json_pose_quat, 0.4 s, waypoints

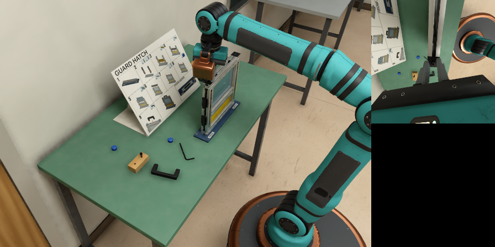R 504 -29 286, 0 0 -100, -95 -32 0, 18. Camera 17 824 977, 41 -60 -68, -82 -57 0
{"arm": {"position": [0.504, -0.029, 0.286], "rotation": [0.001, -0.813, 0.582, -0.002], "gripper": 0.018}}

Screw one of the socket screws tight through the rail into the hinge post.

{"arm": {"rotation": [0.000, -0.926, 0.378, 0.001]}}
